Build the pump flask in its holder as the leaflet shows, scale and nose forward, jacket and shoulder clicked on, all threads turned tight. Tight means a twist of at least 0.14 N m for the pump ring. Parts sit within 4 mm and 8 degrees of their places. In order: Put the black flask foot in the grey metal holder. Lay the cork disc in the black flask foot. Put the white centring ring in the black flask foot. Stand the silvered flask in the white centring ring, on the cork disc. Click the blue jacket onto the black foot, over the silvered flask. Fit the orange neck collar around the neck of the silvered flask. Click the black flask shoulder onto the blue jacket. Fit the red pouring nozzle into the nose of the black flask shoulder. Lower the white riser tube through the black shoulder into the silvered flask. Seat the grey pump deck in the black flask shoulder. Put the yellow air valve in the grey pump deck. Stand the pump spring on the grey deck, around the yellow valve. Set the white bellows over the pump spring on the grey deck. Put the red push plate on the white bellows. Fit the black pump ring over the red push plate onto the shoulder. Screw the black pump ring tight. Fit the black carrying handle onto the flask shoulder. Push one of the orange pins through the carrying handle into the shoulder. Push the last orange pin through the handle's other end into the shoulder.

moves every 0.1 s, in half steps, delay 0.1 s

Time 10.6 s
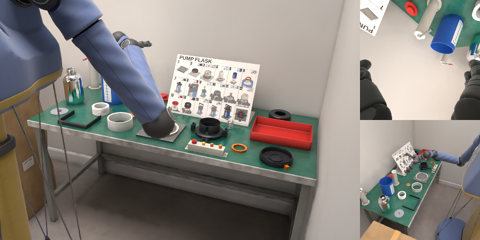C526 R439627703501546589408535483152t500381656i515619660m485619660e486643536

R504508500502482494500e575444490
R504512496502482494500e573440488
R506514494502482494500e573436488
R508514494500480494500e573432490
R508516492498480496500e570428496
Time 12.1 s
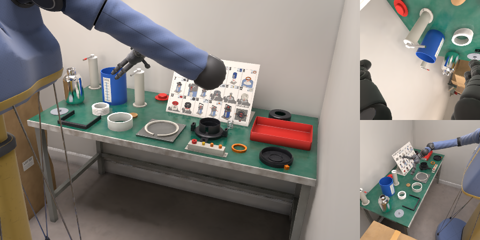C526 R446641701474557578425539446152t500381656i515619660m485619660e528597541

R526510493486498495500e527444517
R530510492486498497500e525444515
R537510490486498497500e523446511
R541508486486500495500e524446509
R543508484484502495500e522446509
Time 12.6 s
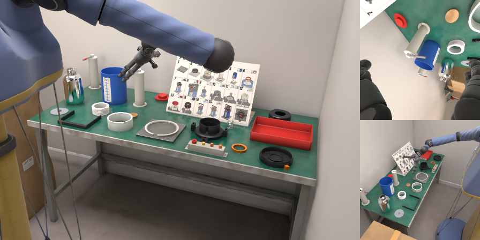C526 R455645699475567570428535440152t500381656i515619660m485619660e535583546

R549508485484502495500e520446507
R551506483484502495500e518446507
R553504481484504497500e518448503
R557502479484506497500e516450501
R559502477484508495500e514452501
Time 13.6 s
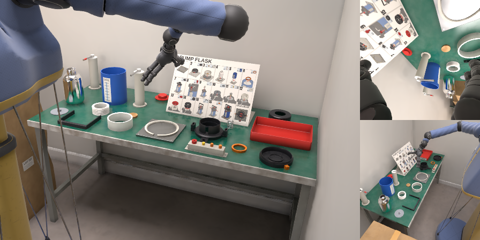C526 R487648688486584552423523441152t500381656i515619660m485619660e544556546

R564492467486512497500e509458490
R566490463486514497500e507462490
R566488463486514497500e507462488
R564488461486514497500e507462486
R562488461486514497500e507464484
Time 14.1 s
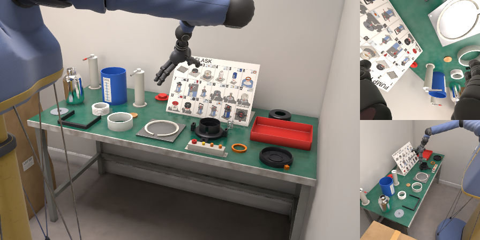C526 R506647678493590543416518448152t500381656i515619660m485619660e546545542

R562486459486514497500e505466488
R560486459488514499500e505466482
R558484457488516499500e503472484
R556484457488516499500e503476482
R554484457488516499500e503472484
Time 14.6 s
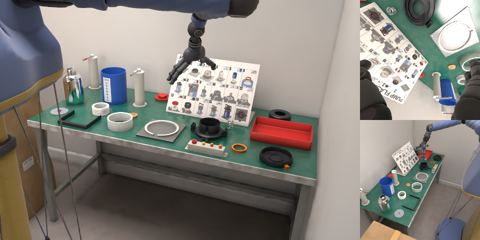C526 R523644667499594534410514459152t500381656i515619660m485619660e548535537

R552486455488516499500e503472484
R550482455490516499500e503472482
R548482455490516499500e501478482
R546482454490516499500e501482482
R544484456490516499500
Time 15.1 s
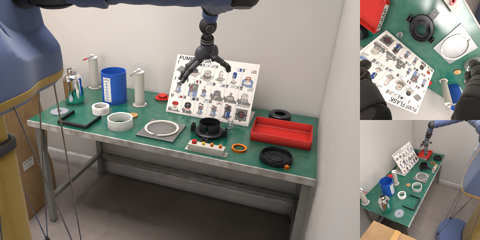C526 R538640655503597525405510471152t500381656i515619660m485619660e548528531

R540486456490516501500
R538486456492516502500
R536484456492514500500
R534484456492514502500
R530484458492516502500
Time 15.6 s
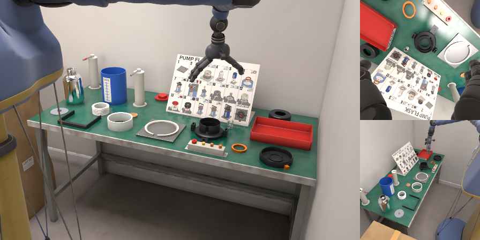C526 R550637643505598518401507485152t500381656i515619660m485619660e549526524

R528486459494516502500
R526488459494514502500
R526488459492514502500
R522488463494514502500
R520488463494512502500
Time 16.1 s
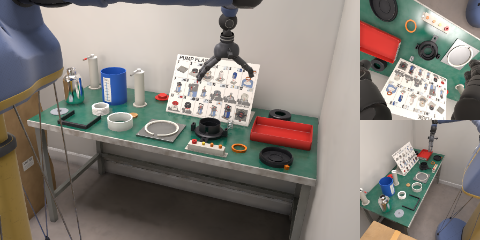C526 R558635633504599511400505498152t500381656i515619660m485619660e548526518

R518490463494512502500
R518490467494512502500
R516490469496512502500
R514490469496510502500
R512492469496510502500
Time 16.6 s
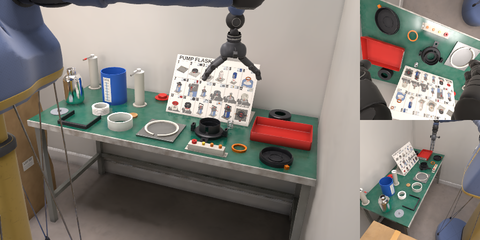C526 R564633624503600507400502509152t500381656i515619660m485619660e548526513

R509492472496510502500
R509492474496510502500
R507492476496508502500
R507492478496508502500
R507492480496508500500
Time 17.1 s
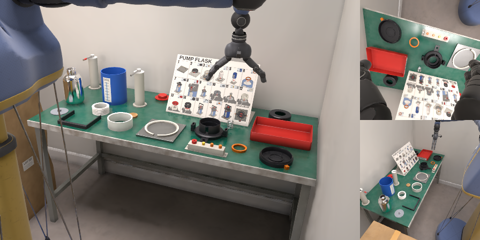C526 R567632617502600503402501518152t500381656i515619660m485619660e548526509

R505494480498506500500
R503494482498506502500
R503494484
R503494486498504500500
R501494488498504500500
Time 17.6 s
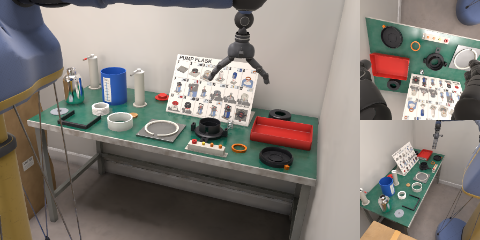C526 R569631612501600501403500523152t500381656i515619660m485619660e548526507

R499494490498504502500
R498496492
R498496494500502500500
R498496496
hold
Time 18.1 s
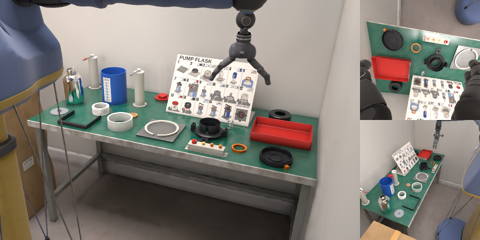C526 R570631610500600500403500526152t500381656i515619660m485619660e547526506

hold
R496496498
Re499476510
R496494498
R496494498e499476510
Re501476510
R496496498
Re499478510
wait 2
R498498498t500501501i500499500m500499500
R504506496t500509508i500489506m500489506
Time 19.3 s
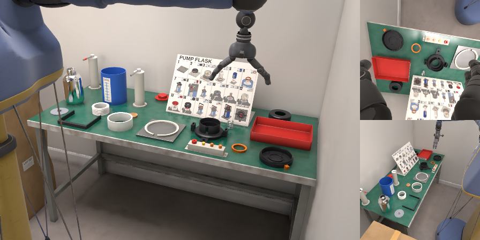C526 R570630610500600500403500526152t500381656i515619660m485619660e547526505

R512520493t500512510i500487508m500487508
R527542487t500511509i500488508m500488508
R541560482500498500500t500510508i500488508m500488508
R551574481500496500500t500509507i500488508m500488508
R555582477t500510507i500489507m500489507
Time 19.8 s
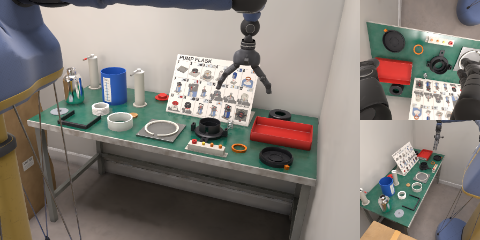C526 R576640607499600500403500525152t500394667i515604670m485604670e547528506

R557584475500498498500t500508505i500494504m500494504
R557584475502496498500t500508503i500495502m500495502
R557584477502496498500t500501500i500498501m500498501e502522532
R557584477502496496500t500501501i500497502m500497502e504522540
R559582477
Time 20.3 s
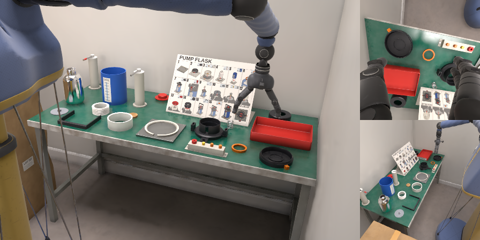C526 R592663602498600499402499522152t500407675i515592676m485592676e548533513

R557584475502498496500t500504502i500492504m500492504
R557586475500496498500t500518506i500483506m500483506
R557582477t500501501i500501500m500501500
R555576479502498496500
R547568478502498496500
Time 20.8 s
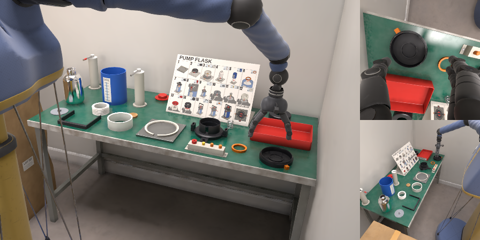C526 R608687596498600499402499519144t500416679i515582681m485582681e548542526

R533548484i500504498m500504498
R519528491500498498500
R508510494
hold
hold
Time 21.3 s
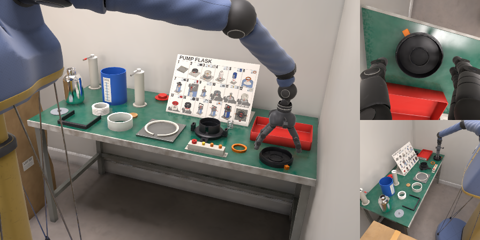C526 R617699593499600499402499517152t500408677i515591678m485591678e546550534

hold
hold
hold
R498496500
hold
hold
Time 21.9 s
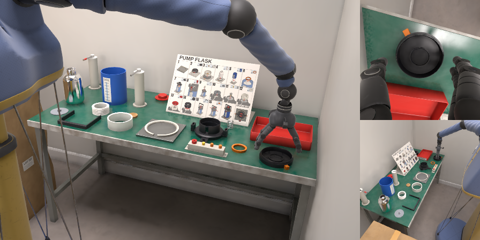C526 R617699593499600500402500517152t500407677i515591678m485591678e546550534

hold
R496504500
R496514500
R498530498
R498538498e488534539
R498534498502500498500
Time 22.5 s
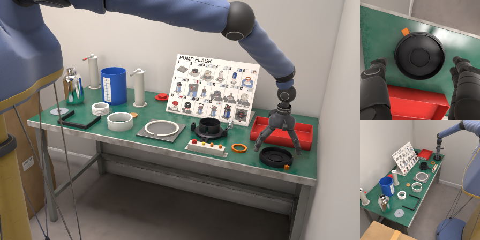C526 R617703593499600499402499518152t500407677i515591678m485591678e546553536

R498520500t500505500i500495500m500495500
R498510496t500512500i500488500m500488500
R496502500t500511500i500488500m500488500
R496498498t500510500m500489500
Rt500501502i500500501m500500501
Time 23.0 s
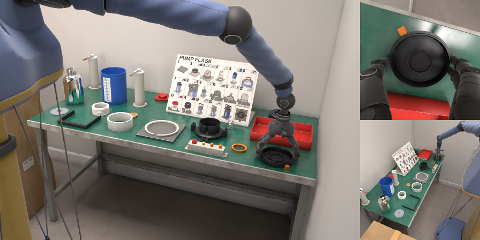C526 R617710593500600500402500518144t500416676i515582678m485582678e545556539

Rt500506503i500496502m500497502
R496496500t500511504i500491503m500492503
Ri500491503
Rt500514503i500489502m500490502
R498496498
R498490498
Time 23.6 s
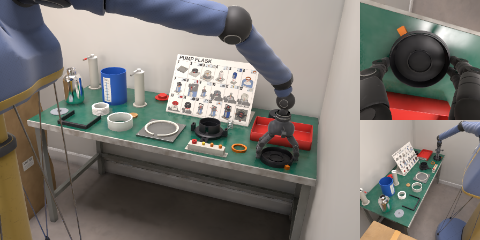C526 R617710593500600500402500518142t500416677i515581678m485581678e545556539

R496480500t500513503
R490464501
R482454505500502500500
R455452518500508500500
R426456534500512500500
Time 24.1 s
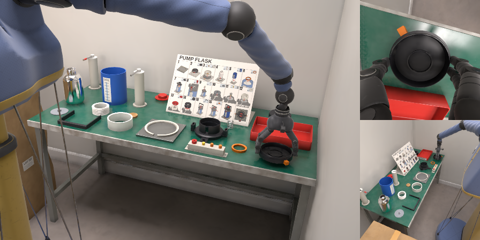C526 R615703594500600500402500519142t500416677i515581678m485581678e546552534

R410460543500512500500
R403464545500514502500
R403464547500514502500e504486502
R403464547500514502500
R403464547500514502500
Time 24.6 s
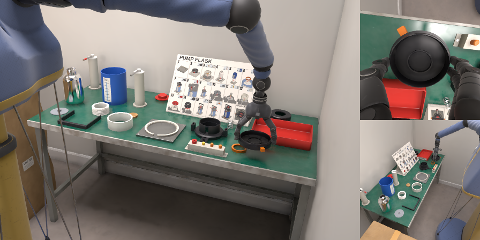C526 R591694606501600500405501531142t500416677i515581678m485581678e547544526

R404468543500514502500
R401470545500514502500
R401474547500514502500
R401478547500514502500e500502534
R399484547500514502500
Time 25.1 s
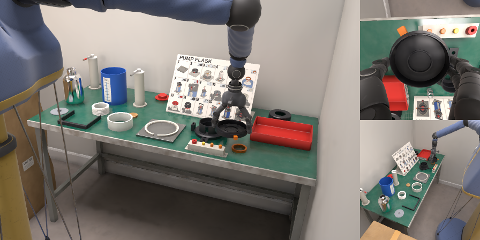C526 R565686618501600500410501544142t500416677i515581678m485581678e548543525

R399488549500514502500
R399494547500514502500
R401496547500514502500
R399494547500514502500e495512552
R399496547500514500500
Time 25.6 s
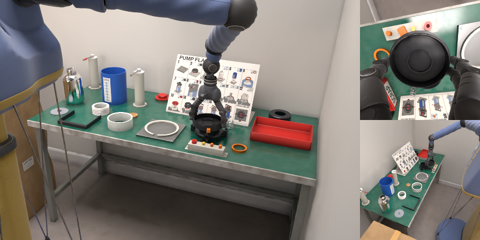C526 R538685631501600500417500556142t500416677i515581678m485581678e547545535

R399496549500514500500
R399500547500514502500
R399504547500514502500e484524565
R401512547500514500500e482522569
R401520547500514500500e478530573
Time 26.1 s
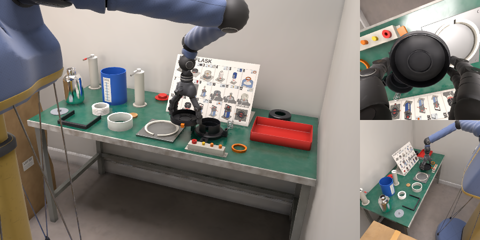C526 R512686644501600500425500566142t500416677i515581678m485581678e544550551

R405530545500514500500e474538573
R410534543502514500500e472540567
R416538538502512500500e471540563
R428538530500510500500
R453532520
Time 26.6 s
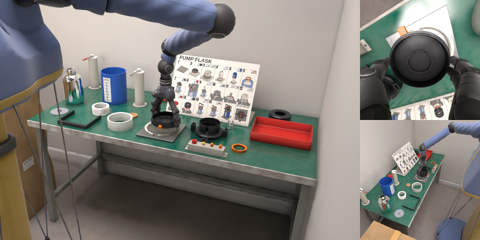C526 R488696655501600500434501575142t500416677i515581678m485581678e537559570

R479524509
R496512502
R498500498
R498496498502500500500
hold
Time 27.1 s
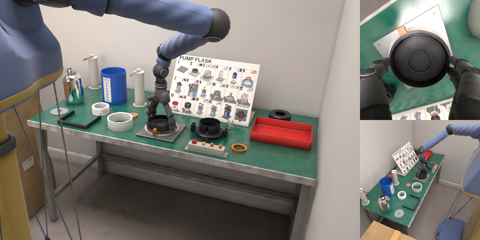C526 R484701657501600500435501576142t500416677i515581678m485581678e533563576

hold
R500500496500502500500
R504506494
R502510496
R498512498
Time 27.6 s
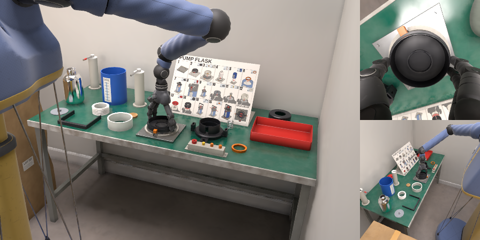C526 R485702656501600500436500577142t500416677i515581678m485581678e534564575

R498512500
R498510500500500498500
R498504500
hold
hold
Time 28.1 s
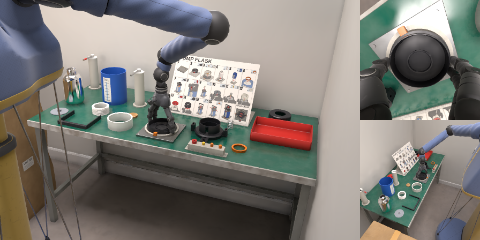C526 R485706656501600500436501577142t500416677i515581678m485581678e533566576

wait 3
R498498498
hold
hold
Rt500509502i500492502m500493502
Rt500503501i500497501m500498501
Rt500499500i500501500m500501500
Rt500498500i500502500m500502500
Rt500497500i500503500m500503500
Rt500496500i500504500m500504500
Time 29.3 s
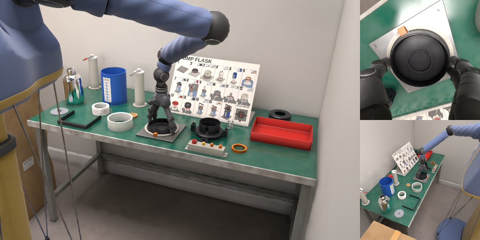C526 R485706656501600500436500577147t500414677i515583678m485583678e533566575

Rt500492499i500509500m500509500
Ri500509499m500509499
Rt500498499i500506499
R498498500t500501500i500499500m500500499
R498496500m500498500
R496486498
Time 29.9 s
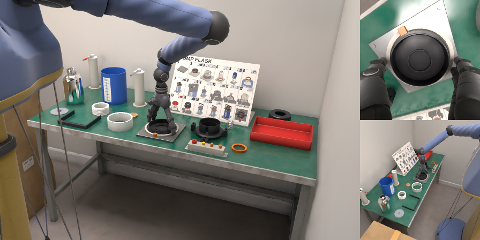C526 R485706656501600500436501577152t500407676i515592677m485592677e533566575

R496472500t500505501i500495501m500495501
R487454509500496500500t500513501i500489501m500489501
R477444523500492500500t500512500i500487500m500487500e497474526
R454460544498482500500t500510499i500489499m500489499
R434482567498474500500t500507499i500490499m500489499
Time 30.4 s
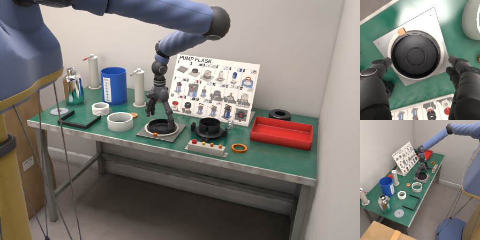C526 R482696660501600501433500574136t500420677i515578679m485578678e533562577

R424496576498470500500t500506500i500489500m500488500
R424498576500468500500t500506500i500488500m500487500
R424500574500468500500t500507500i500487500m500487500e447506585
R426502572500470500500t500508500i500488500m500487500e443504585
R426506574502470500500t500508500i500488500m500487500e437510583
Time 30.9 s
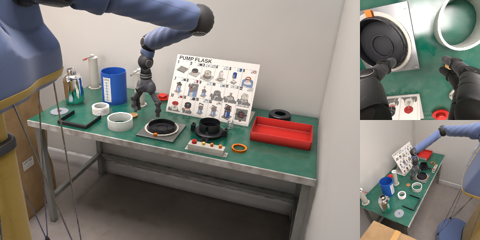C526 R462696680500600500414501552107t500431677i515560678m485560678e521563599

R426514570502470500500t500508500i500488500m500487500e434514579
R432518566500472500500t500509500i500488500m500489500
R443520557500476500500t500510500i500495500m500495500
R458514540502484500500t500510500i500495500m500496500
R475508523502490500500t500510500
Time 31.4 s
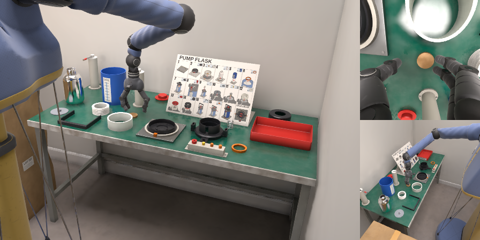C526 R445701697500600499404500529078t500444677i515546678m485544678e504566619

R487502509t500500499i500499500m500499500
Rt500503500i500496500m500496500
Rt500504500i500499500m500499500
hold
Rt500505500m500501500
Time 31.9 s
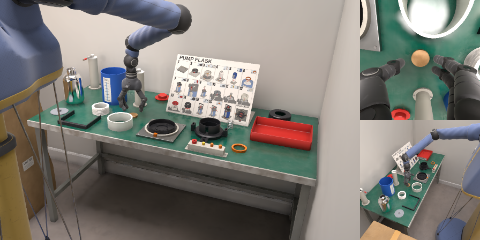C526 R443702699500600500403500526067t500452677i515542678m485541678e500567622

R498504498i500497500m500498500
R498514498i500500501m500501500
R498528498i500501500
R498536500i500501500
R498532500
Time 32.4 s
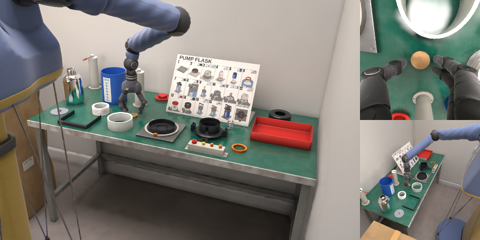C526 R443707699500600499403500526064t500456677i515542678m485542678e499569622

R498520500t500504500i500495500m500496500
R498510498t500512500i500488500m500488500
R498506498t500512500i500488500
Rt500512500i500488500m500488500
Rt500502500i500499500m500499500
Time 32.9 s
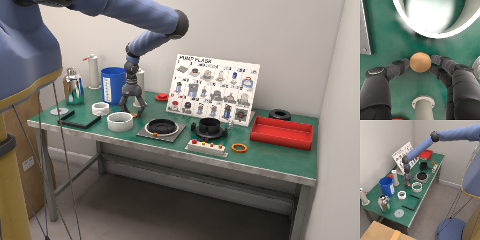C526 R443711700500600500403500526048t500464677i515535678m485534678e498573622

Rt500506498i500497499m500497499
Rt500511497i500493498m500493498
Rt500512497i500492498m500492498
Rt500513497i500491498m500490498
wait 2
R498498496
R498488496
R505470490e514480495
R513454481
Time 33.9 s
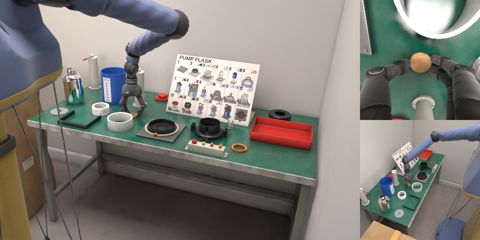C526 R443710699500600500403500526046t500465676i515534678m485534678e498572622

R536450460
R557454439
R570464426
R574472422e566474429
R574482422e562474427
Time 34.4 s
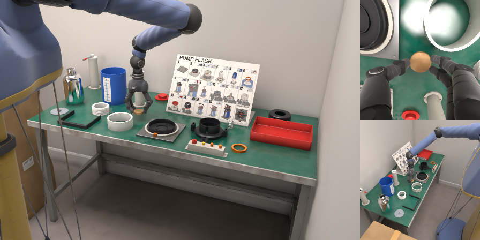C526 R454699687500600500403500526046t500465676i515534678m485534678e513564610

R574486420
R574490418
R576492420
R572494424
R562498433e536484432
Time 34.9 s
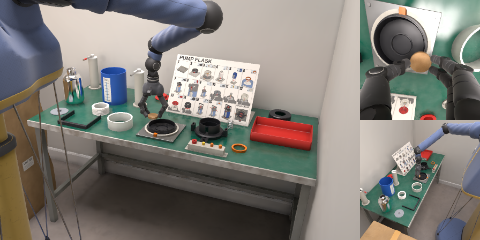C526 R475696666500600500403500526046t500465676i515534678m485534678e529559588

R538508458
R517516481
R502512494
hold
R498496500
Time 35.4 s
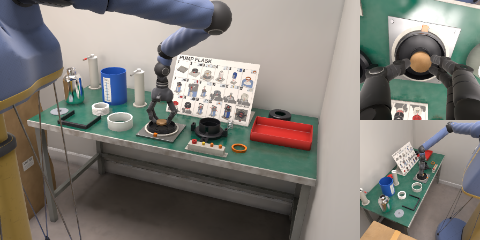C526 R485699656500600500403500526046t500465676i515534678m485534678e534557577

hold
hold
hold
R498506500
R498514498
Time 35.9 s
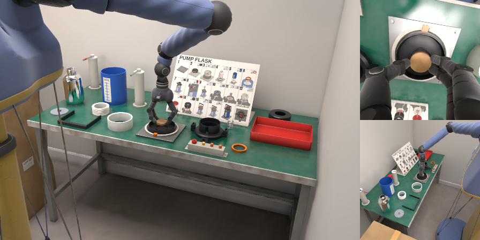C526 R485699656500600500403500526046t500465676i515534678m485534678e534557577

R498518498
R498520498
R498520498
R498516498
R496506500
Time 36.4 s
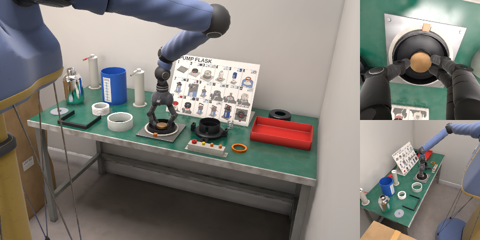C526 R485705656500600499403500526046t500465676i515534678m485534678e533560578

R496500500
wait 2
Rt500509498i500493499m500493499
Rt500503500i500498500m500498500
Rt500499500i500501500m500501500
Rt500498500i500502500m500502500
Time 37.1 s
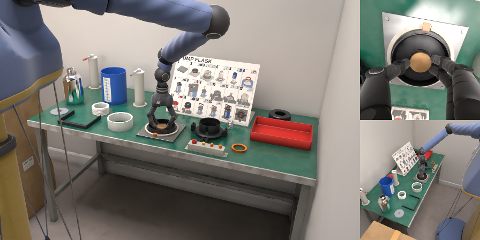C526 R485706656500600500403500526047t500465677i515535678m485534678e533561578

Rt500497500i500503500m500503500
Rt500496500i500504500m500504500
Rt500494500i500505500m500505500
Rt500496500m500504500
Rm500503500
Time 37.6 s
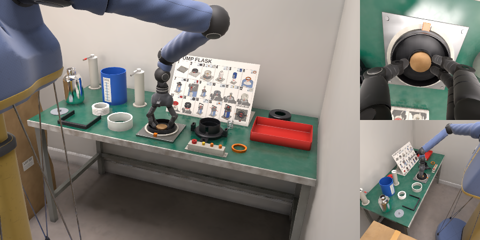C526 R485706656500600500403500526057t500460677i515539678m485539678e533561578

hold
R498494500
R498486500
R496474500t500496500i500504500m500504500
R488456501500498500500t500487500i500512500m500512500
